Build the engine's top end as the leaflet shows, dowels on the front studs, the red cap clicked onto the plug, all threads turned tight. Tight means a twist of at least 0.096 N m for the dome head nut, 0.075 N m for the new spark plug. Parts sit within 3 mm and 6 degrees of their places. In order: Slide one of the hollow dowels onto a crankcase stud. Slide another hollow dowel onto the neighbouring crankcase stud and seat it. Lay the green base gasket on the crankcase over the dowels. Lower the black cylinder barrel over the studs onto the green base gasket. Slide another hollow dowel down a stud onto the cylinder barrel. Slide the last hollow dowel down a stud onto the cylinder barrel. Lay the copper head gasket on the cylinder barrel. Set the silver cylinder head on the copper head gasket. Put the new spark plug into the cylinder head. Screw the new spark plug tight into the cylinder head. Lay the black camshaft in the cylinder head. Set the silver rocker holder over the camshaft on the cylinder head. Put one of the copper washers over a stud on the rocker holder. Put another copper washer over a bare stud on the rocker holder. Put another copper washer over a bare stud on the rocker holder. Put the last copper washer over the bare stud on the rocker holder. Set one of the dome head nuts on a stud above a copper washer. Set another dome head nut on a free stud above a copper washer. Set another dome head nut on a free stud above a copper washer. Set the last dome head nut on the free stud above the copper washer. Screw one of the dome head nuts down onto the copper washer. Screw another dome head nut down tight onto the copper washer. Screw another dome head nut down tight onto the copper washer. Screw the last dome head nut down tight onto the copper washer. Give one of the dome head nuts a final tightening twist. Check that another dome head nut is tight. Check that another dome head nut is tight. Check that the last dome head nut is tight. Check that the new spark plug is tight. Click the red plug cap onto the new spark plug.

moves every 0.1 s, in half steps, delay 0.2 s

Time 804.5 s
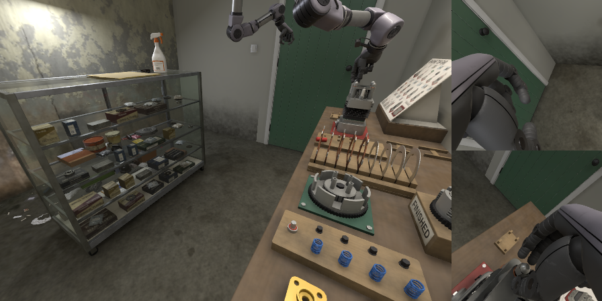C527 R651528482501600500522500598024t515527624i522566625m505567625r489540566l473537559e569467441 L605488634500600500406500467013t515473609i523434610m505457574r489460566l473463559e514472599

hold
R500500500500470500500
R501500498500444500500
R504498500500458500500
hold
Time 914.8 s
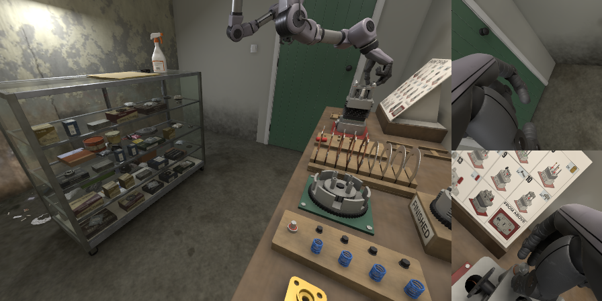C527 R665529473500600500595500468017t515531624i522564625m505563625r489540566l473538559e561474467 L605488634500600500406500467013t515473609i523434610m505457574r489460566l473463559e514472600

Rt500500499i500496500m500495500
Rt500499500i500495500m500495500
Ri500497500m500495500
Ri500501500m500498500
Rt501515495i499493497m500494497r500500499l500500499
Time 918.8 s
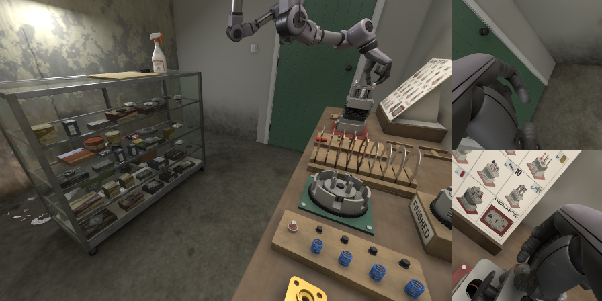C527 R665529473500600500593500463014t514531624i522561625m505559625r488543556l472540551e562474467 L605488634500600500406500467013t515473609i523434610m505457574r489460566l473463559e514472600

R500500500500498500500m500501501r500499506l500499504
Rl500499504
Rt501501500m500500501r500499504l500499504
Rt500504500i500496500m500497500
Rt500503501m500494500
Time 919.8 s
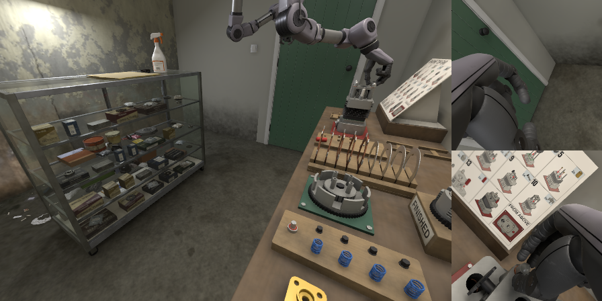C527 R665529473500600500596500474015t515531624i522561625m505561625r489540566l473538560e561474466 L605488634500600500406500467013t515473609i523434610m505457574r489460566l473463559e514472600

Rt500499500i500496500m500500499
Rt500501500i500499500m500498499
Rt502516495i500494497m500492496r500500499l500500499
R498500499t503528489i499488495m500486494r500500497l500500497
Rt503529487i499487494m500486493
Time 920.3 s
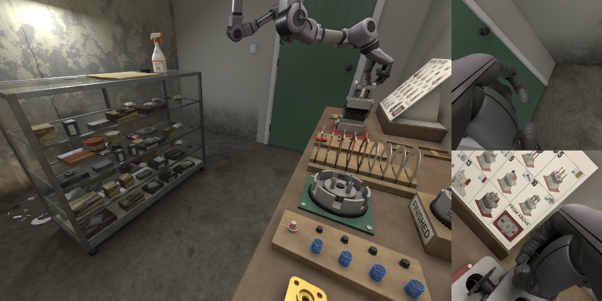C527 R665529473500600500596500474010t515533625i521557626m505558625r489540566l473538560e561474466 L605488634500600500406500467013t515473609i523434610m505457574r489460566l473463559e514472600

Rt503527488i499487495m500486493r500500497
Rr500500497l500500498
Rl500500498
Rr500500497l500500498
R501500498500502500500l500500498
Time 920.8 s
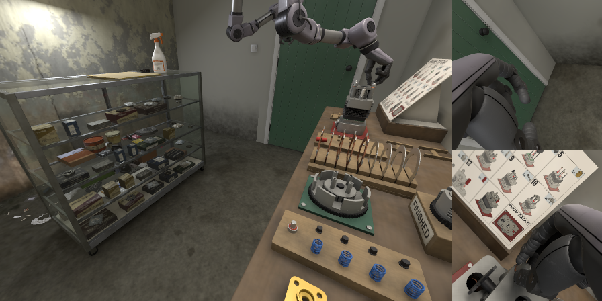C527 R665529473500600500596500474005t515536624i521556625m505557625r489540561l473538556e561474465 L605488634500600500406500467013t515473609i523434610m505457574r489460566l473463559e514472600

R501500498500508500500r500501497l500501498
R501500498500516500500t503528487i499486494m500485492l500501498
R501500498499520502500t503527488i499487494r500501498l500501498
R501500498499520502500t505530486i499486494m500484492r500501498l500501498
R501500498500514500500t506534483i499484493m500482490
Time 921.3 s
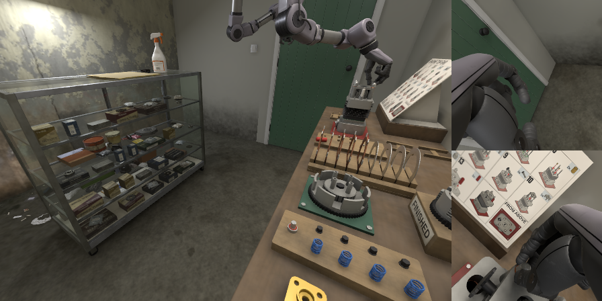C527 R665529474501600500594499466005t514536624i521556625m505557625r488541557l473539553e561474467 L605488634500600500406500467013t515473609i523434610m505457574r489460566l473463559e514472600

Rt507537480i499483492m500480489r500501499l500501499
hold
hold
R501500498500506500500
R502500496500512500500
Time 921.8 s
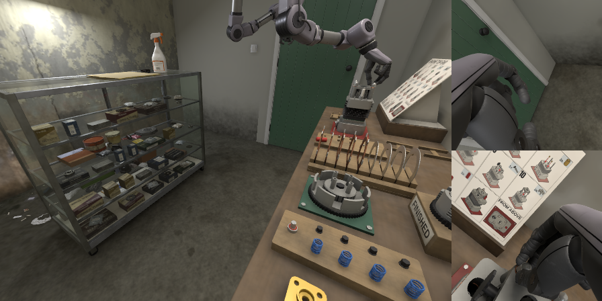C527 R665529474500600500591500459004t513536624i521555624m505556625r488543556l472540551e562475469 L605488634500600500406500467013t515473609i523434610m505457574r489460566l473463559e514472600

hold
hold
R501500498500502500500
Rt510536480
hold
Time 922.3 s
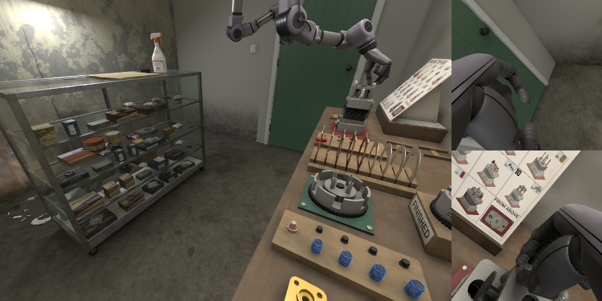C527 R665529474501600500589500454004t512536624i521555624m505556625r488543556l472540551e563475470 L605488634500600500406500467013t515473609i523434610m505457574r489460566l473463559e514472600

hold
R502500496499506502500
R502500496499512502500
R501500498500510500500
hold
hold
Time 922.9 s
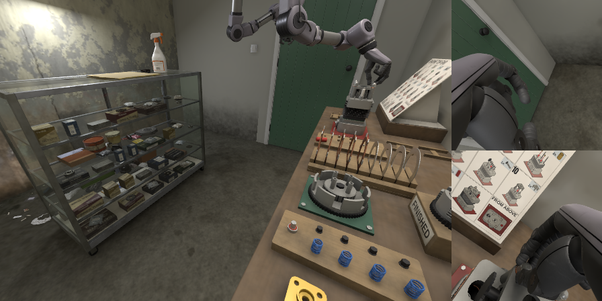C527 R665529474500600500586500449004t512536623i521555624m505556625r488543556l472540551e563475472 L605488634500600500406500467013t515473609i523434610m505457574r489460566l473463559e514472600

R500500496500506500500
R500500496500512500500
Rt511537480m500480488
hold
hold
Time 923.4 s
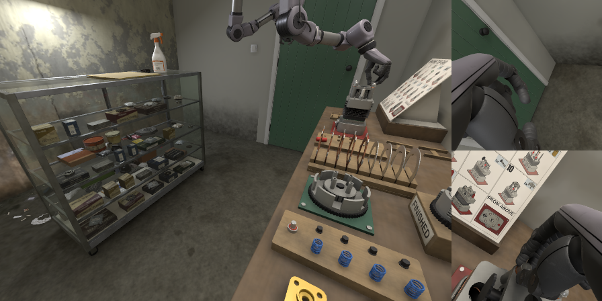C527 R665529474501600500583500444004t512536623i521554624m505557625r488543556l472540551e564475473 L605488634500600500406500467013t515473609i523434610m505457574r489460566l473463559e514472600

R500500496499508502500
R500500496499512502500
R500500496500510500500t513537480
hold
hold
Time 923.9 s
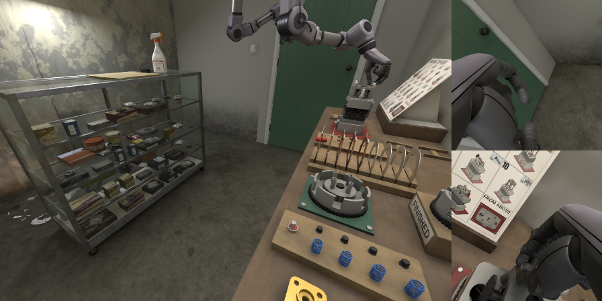C527 R665529474500600500581500441004t512536623i521554624m505557625r488543556l472540551e565475474 L605488634500600500406500467013t515473609i523434610m505457574r489460566l473463559e514472600

Rt511529487i499488495m500484492
Rt504511497i500496499m500494498
Rt500499500i500500499m500501500
R499500497i500500499
Rt500500499m500502500
Ri500499500
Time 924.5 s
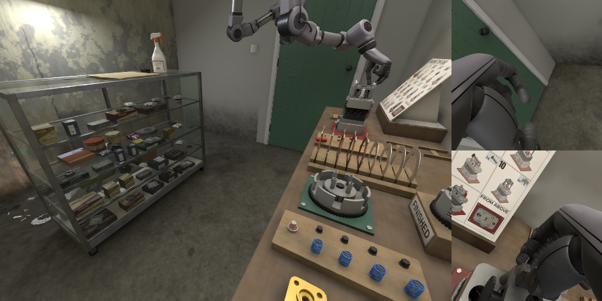C527 R665529473500600500580500439009t511533624i521557624m505557626r488543556l472540551e565475474 L605488634500600500406500467013t515473609i523434610m505457574r489460566l473463559e514472599

Rt500499500i500501500m500503500
Rt501495500i501506500m500507500r500499503l500499502
Rt503493500i501511500m500508500r500499505l500498505
Rt503495501i501509501r500499505l501498506
Rt502498501i500503501r500499506l500499505
Rr500499505l500500503
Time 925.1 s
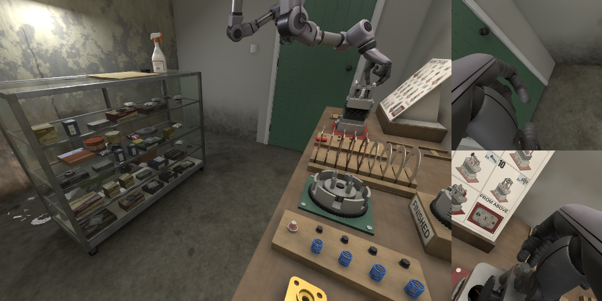C527 R665529473500600500579500439023t513528624i522565625m505565626r488542559l473538554e565475474 L605488634500600500406500467013t515473609i523434610m505457574r489460566l473463559e514472600

Rr500499504l500500502
R500500500500496500500
R500500500500492500500
R500500500500484500500r500500501
R500498500500478500500
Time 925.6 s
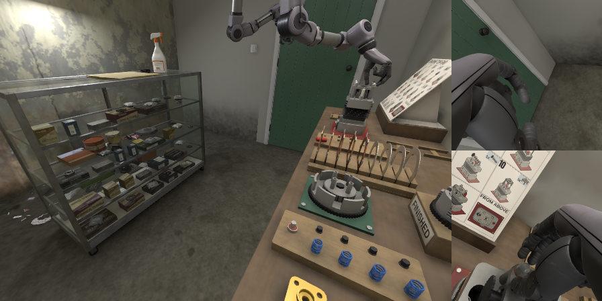C527 R665529473500600500581500441025t514527625i522566625m505567626r489540565l473538559e564475473 L605488634500600500406500467013t515473609i523434610m505457574r489460566l473463559e514472600

R498492499500478500500
R500486500500480500500
R500478500500484500500
R496470498500488500500
R485466495500484500500
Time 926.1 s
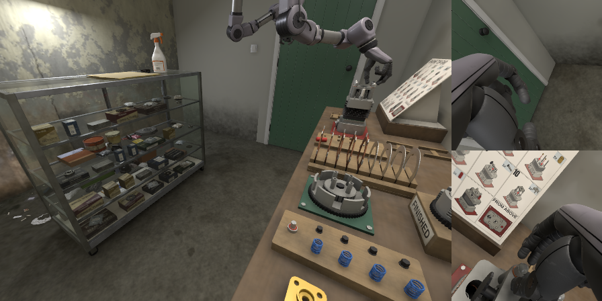C527 R665528473500600500589500455025t514527625i522566625m505567626r489540566l473538559e562475470 L605488634500600500406500467013t515473609i523434610m505457574r489460566l473463559e514472600

R472468494500476500500
R455470488500468500500
R443474485502462501500
R441490486502458501500
R441506486500456500500
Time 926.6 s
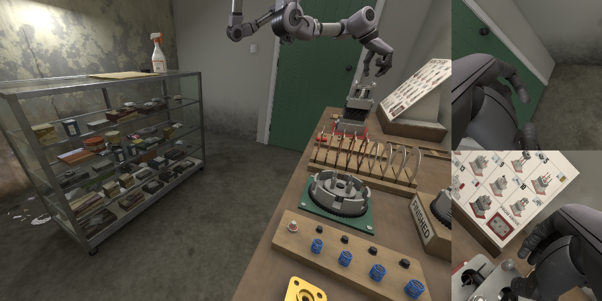C527 R658518471501600499597499477025t514527625i522566625m505567626r489540566l473538559e552473458 L605488634500600500406500467013t515473609i523434610m505457574r489460566l473463559e514472600

R447518486500464500500
R460520490502474501500
R475514493502482501500
R485510495500488500500
R492504498500494500500
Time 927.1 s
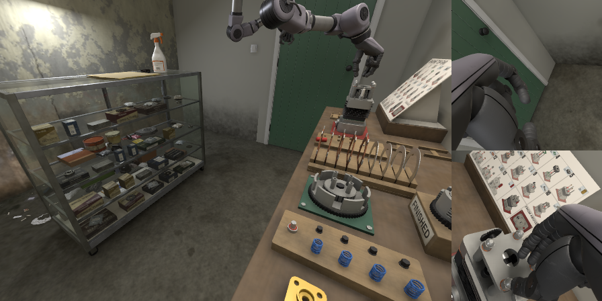C527 R644521468500600500600500510025t514527625i522566625m505567626r489540566l473538559e541467444 L605488634500600500406500467013t515473609i523434610m505457574r489460566l473463559e514472600

hold
hold
hold
R500504500500496500500
R501506498500492500500
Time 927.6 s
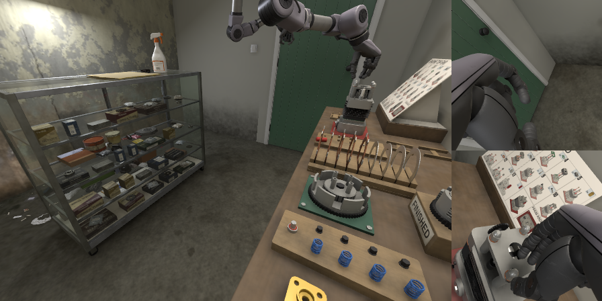C527 R643522468500600500599500514025t514527625i522566625m505567626r489540566l473538559e540467443 L605488634500600500406500467013t515473609i523434610m505457574r489460566l473463559e514472600

R501510498500484500500
R502514501500478500500
R500516500500478500500
R502514501500480500500
R500516500500486500500
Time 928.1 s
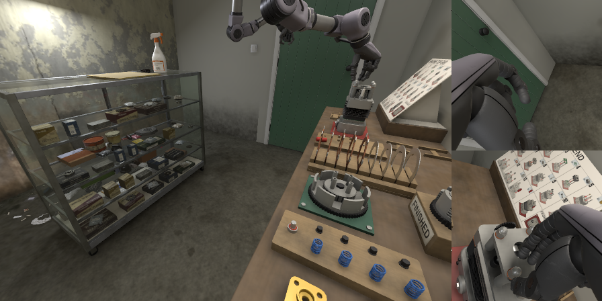C527 R643524468500600500596500527025t514527625i522566625m505567626r489540566l473538559e541466440 L605488634500600500406500467013t515473609i523434610m505457574r489460566l473463559e514472600

R500516500500494500500
R500516500
R500514500
hold
hold
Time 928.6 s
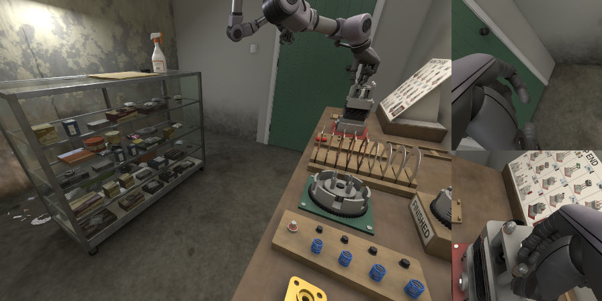C527 R643529468500600500594500535025t514527625i522566625m505567626r489540566l473538559e543466439 L605488634500600500406500467013t515473609i523434610m505457574r489460566l473463559e514472600

R500500500
hold
Rt501503500i500498500m500498500
Rt501506500i499494500m500494500
Rt500506500
Rt500506500i499494500m500494500
Rt500505500i499494500m500494500
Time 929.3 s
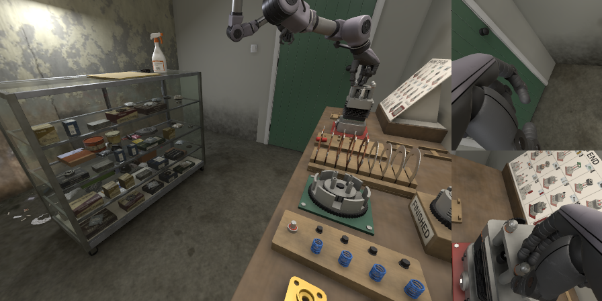C527 R643529468500600500594500535020t515529625i522564626m505565626r489540566l473538559e543466439 L605488634500600500406500467013t515473609i523434610m505457574r489460566l473463559e514472600

Rt500505500i499494500m500494500
Rt500501499i500499499m500496499
Rt502516494i499491496m500493496r500500499
Rt504531486i499484493m500487492r500500497l500500498
R500500500502498501500t504532485i499483493m500486492
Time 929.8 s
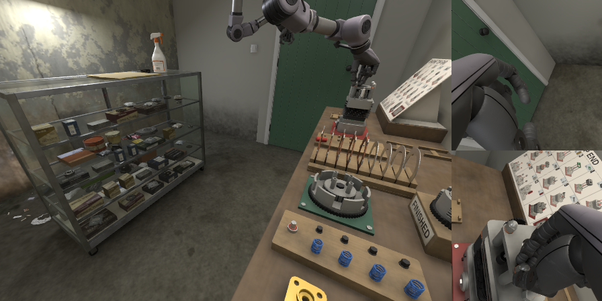C527 R643529468500600500594500535008t515535625i521558625m505557626r489540566l473538559e543466439 L605488634500600500406500467013t515473609i523434610m505457574r489460566l473463559e514472600

Rt503528488i499485494m500488494r500500497l500500497
R500498500500500500500m500488493r500500497
Rl500500498
Rr500500497l500500498
hold
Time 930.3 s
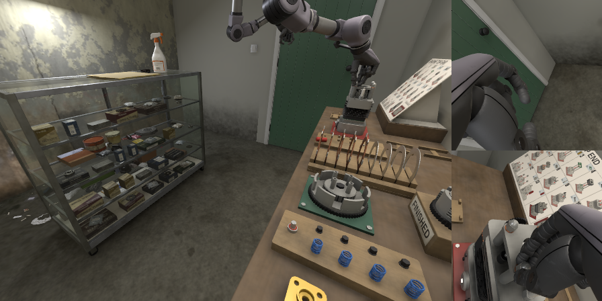C527 R643529468500600500594500535005t515537624i521557625m505557625r489540561l473538555e543466439 L605488634500600500406500467013t515473609i523434610m505457574r489460566l473463559e514472600

Rm500487493r500501497l500501498
hold
R502498501
Rr500501498l500501498
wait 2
R502498501500508500500
R502498501500514500500
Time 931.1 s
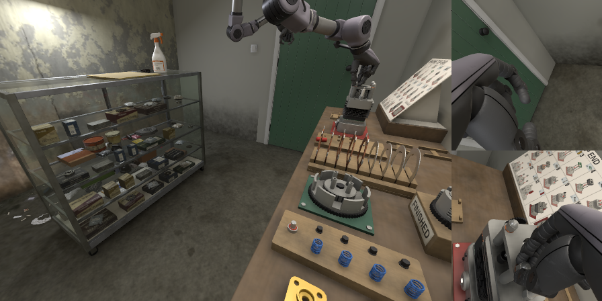C527 R643529468500600500594500535005t515536624i521557625m505557625r488542556l472539551e543466439 L605488634500600500406500467013t515473609i523434610m505457574r489460566l473463559e514472600

R502498501500518500500t504529487i499484494m500486493r500501500l500501499
R502498501500518500500t505533484i499482492m500484491
R503498499500518500500t506536481i498481491m500482490
R503498499500518500500t507538480i498480491m500481489
Rt508538479i498481491
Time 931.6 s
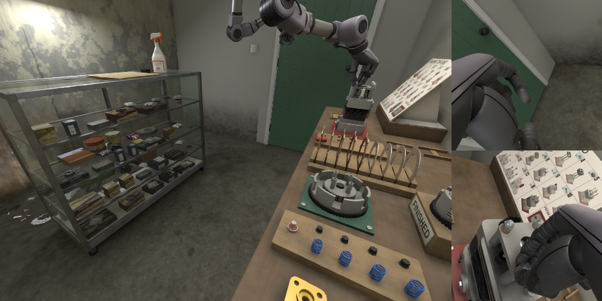C527 R643529468500600500598500520005t513536624i521556625m505557625r488543556l472540550e541468444 L605488634500600500406500467013t515473609i523434610m505457574r489460566l473463559e514472600

Rt509538479
Rt509535482i499484493m500483490
Rt510538480i499482492m500481489
R503498499500502500500t510538479
R503498499500506500500
R503498499499510502500
R503498497499512502500
